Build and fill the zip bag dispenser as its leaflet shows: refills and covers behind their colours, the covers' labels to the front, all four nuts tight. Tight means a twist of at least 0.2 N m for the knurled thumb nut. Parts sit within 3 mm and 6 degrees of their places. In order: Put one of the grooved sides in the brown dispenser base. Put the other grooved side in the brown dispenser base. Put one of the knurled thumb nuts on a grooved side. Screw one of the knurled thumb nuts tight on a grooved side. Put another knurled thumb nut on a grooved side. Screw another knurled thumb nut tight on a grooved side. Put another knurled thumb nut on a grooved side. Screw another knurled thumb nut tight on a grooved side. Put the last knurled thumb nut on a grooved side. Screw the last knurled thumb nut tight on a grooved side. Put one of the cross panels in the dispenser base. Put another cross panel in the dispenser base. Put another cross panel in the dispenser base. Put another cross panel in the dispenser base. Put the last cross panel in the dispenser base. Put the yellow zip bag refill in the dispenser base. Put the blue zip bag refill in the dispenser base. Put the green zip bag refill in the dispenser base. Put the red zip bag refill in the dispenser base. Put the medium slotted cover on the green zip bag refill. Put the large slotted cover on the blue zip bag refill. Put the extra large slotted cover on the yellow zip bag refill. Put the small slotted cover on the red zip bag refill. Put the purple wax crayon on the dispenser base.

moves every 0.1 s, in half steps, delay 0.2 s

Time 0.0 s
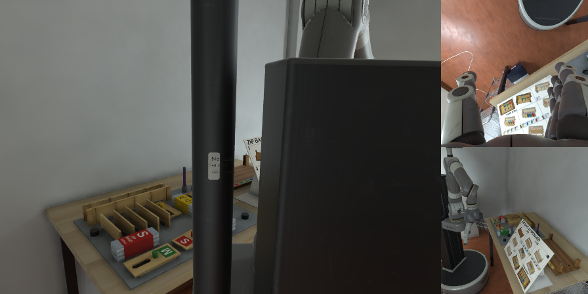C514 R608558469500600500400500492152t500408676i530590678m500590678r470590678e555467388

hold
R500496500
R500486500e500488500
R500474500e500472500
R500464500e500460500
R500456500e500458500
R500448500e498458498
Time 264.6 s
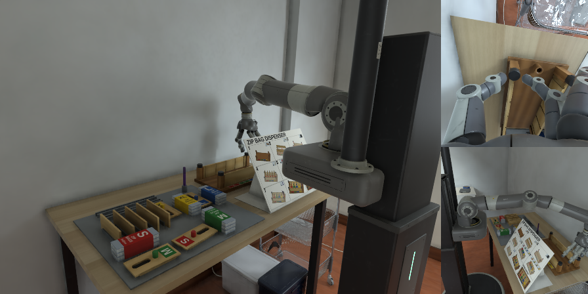C514 R539594630504600497576495435031t500472676i530624658m500526678r470623659e548509536

R504500501
hold
Ri500502498
hold
Rt500506499m500495500r500503497
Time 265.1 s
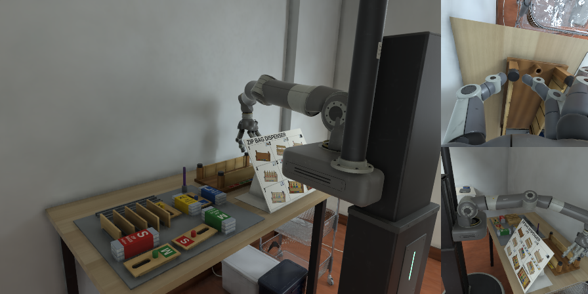C514 R540594631504600497576495435031t500472676i530623659m500526678r470622659e549509536

Ri500502498
R502500501t500506500
Rt500505500m500495500r500503497
R503502500t500505500m500495500
Rt500505500m500495500
Rt500500499m500495500
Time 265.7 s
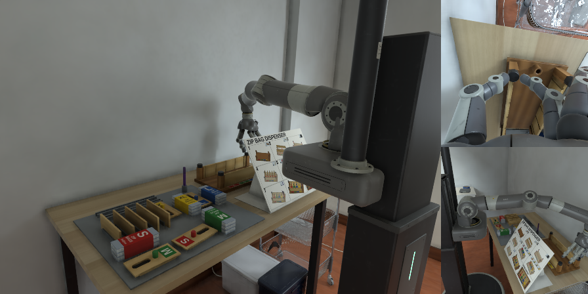C514 R540594631504600497576495435018t500478676i530622659m500519678r470621660e549509536

Rt500499500m500495500
Rm500495500
Rt500507498i500502498m500494497r500503497
R500502500i500500499r500501499
R499508502i500499500m500494497r500501499
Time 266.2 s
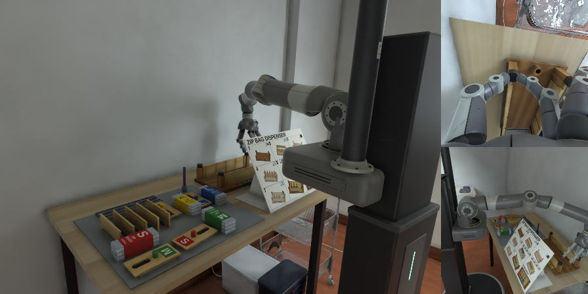C514 R540594631504600497576495435012t500478676i530622660m500513678r470621661e549509536

R500512500t500506499i500499500m500494498r500501499
R498516499t500506498i500501499m500492497r500500499
R498520499500504500500m500491497r500500499
R498522499500520500500t500507498i500503498m500490497r500501499
R498520499498536499500m500488496r500502498
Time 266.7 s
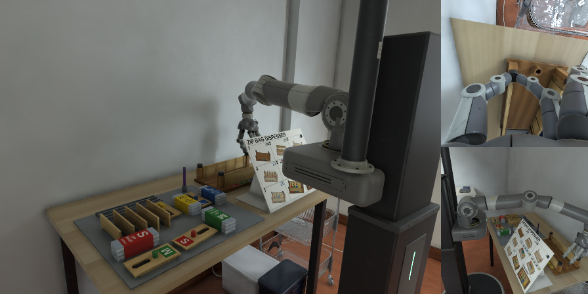C514 R540594631504600498575496434008t500482675i530615665m500513677r470615665e549509536

R498520499497544500500t500508498i500502498m500487496r500503498
R498522499499550502500t500508498m500486495r500503498
R497522497499550502500t500507498i500498501m500484494r500503498
R497522497497548500500t500506498i500495504m500483493r500501499
R497522497497544500500t500507497i500493505m500482492r500499500
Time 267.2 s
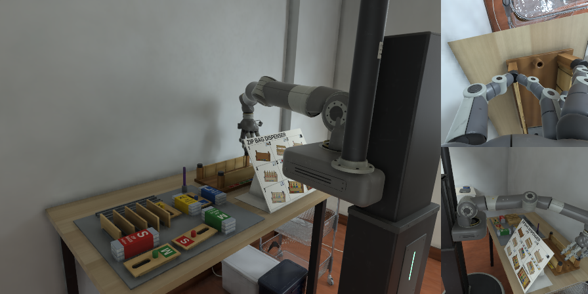C514 R541594631502600497543496410005t500486674i530616664m500514677r470616665e549510536

R497522497498540499500m500480492
R498522499498536499500
R498522499499528502500t500509497i500497502m500478491r500503498
R500522500499516502500i500497502m500477490
Rt500510496i500497502m500476489r500503498
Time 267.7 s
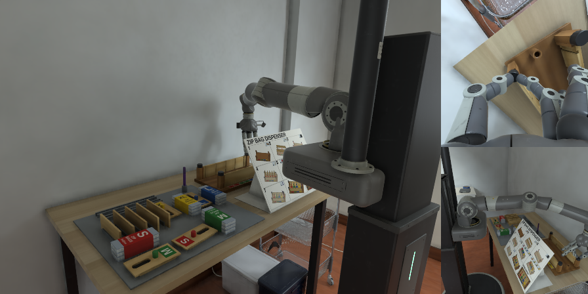C514 R540594630500600496511496401005t500486673i530609669m500514677r470610669e549511536

hold
Rt500512495i500498501m500474488r500499500
R499522502498506499500
R499522502498518499500t500513494i500497501m500472486r500499501
R500522500499524502500t500514494i500496502m500471486r500494504
R497522500499518502500i500495502m500470485
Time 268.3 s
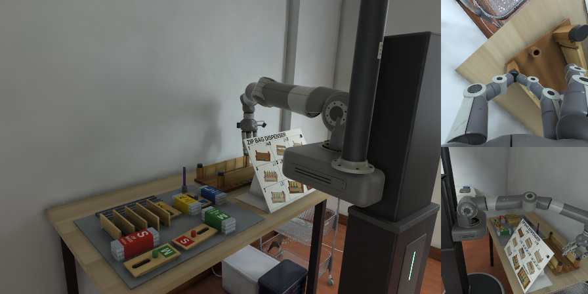C514 R541594630501600496506496400004t500486673i530605671m500514677r470611668e549511536

R497522500t500515493i500495503m500469484r500496502
Rt500516493i500495502m500468483r500497502
Rt500517492i500496502m500467482r500496502
Rt500516493i500498501m500468483
R497516500t500508496i500508496m500479489r500504497
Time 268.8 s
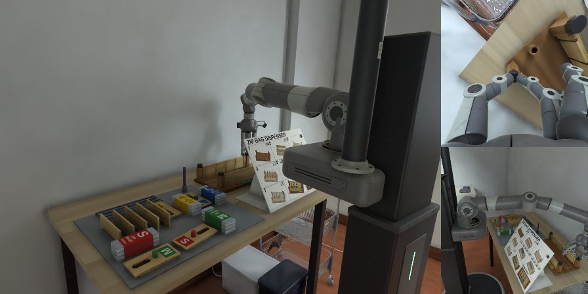C514 R541594630500600496497496400004t500486673i530597675m500514677r470603673e549511536

R497512500t500494501i500519489m500499498r500515490
R497506500t500485502i500523485m500512500r500516489
R497500500t500483503i500518487m500514501r500515488
R497490500t500483503i500511491m500513502r500510492
R500482500t500492502m500505501
R502486501t500498500
